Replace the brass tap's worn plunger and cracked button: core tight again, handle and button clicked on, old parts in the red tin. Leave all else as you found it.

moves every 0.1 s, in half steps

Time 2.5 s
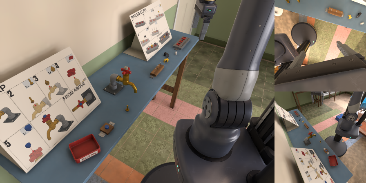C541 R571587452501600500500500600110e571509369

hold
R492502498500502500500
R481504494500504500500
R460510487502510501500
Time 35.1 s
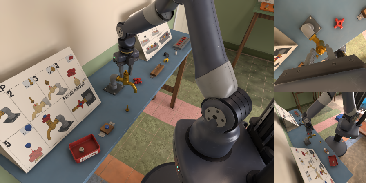C541 R494640439501600500589500546038e535525391

R500498500500606500500
R501498498500604500500
R501500498499606502500
R501500498499604502500
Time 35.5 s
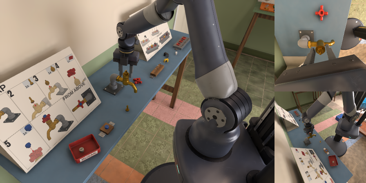C541 R494640439500600500597500478038e535525391

R502500501500606500500
R502498501500606500500
R501500498500606500500
R501500498500608500500
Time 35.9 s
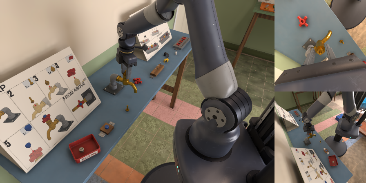C541 R494640439500600500542500409038e535525391

R500500500498606499500
R502498501500606500500
R503498499500604500500
R501500498500580500500
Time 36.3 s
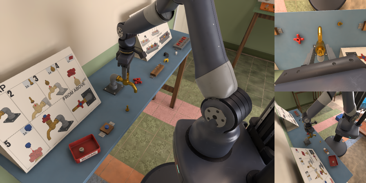C541 R494640439500600500464500407038e535525391

R500500500500540500500
hold
hold
R501498498500498500462
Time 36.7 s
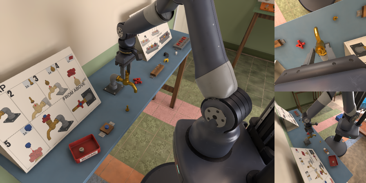C541 R494641439500600500448500415038e535525391

hold
hold
hold
hold
hold
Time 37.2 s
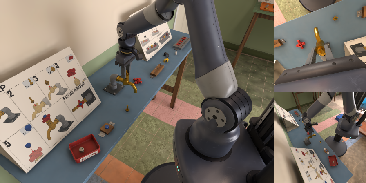C541 R494641439500600500448500414030e535525391

R501500498500476500500
R501500498500434500500
R501498498500404500500
R501498498500394500500
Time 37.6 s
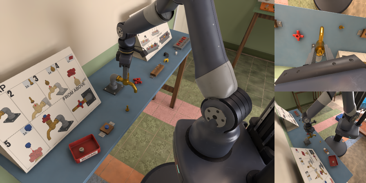C541 R494640439500600500499500400030e535525391

R501498498500394500500
R501498498500396500500
R501498498500394500500
R501498498501394503500
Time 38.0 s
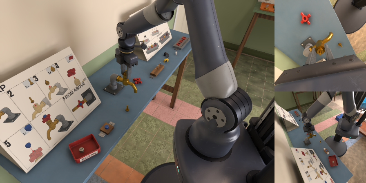C541 R494640439500600500571500430030e535525391

R500498500501394503500
R500498500500394500500
R500498500502394501500
R500498500501392503500
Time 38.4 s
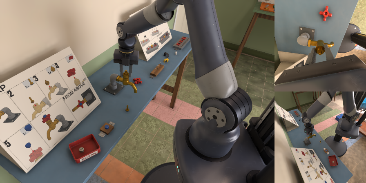C541 R494640439501600500600499503030e535525391

R500498500499394502500
R500498500499394502500
R500498500501396503500
R500498500501396503500
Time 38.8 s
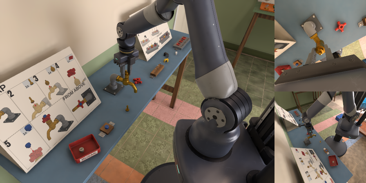C541 R494640439501600500574500567030e535525391

R500496500499392502500
R500496500500394500500
R500496500499394502500
R500496500499394502500
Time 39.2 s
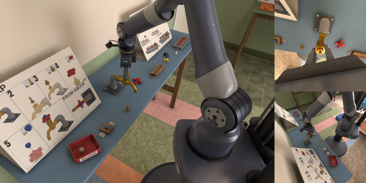C541 R494640439501600500502500600030e535525391

R500496500500394500500
R501496498500394500500
R501496498499394502500
R501496498499394502500
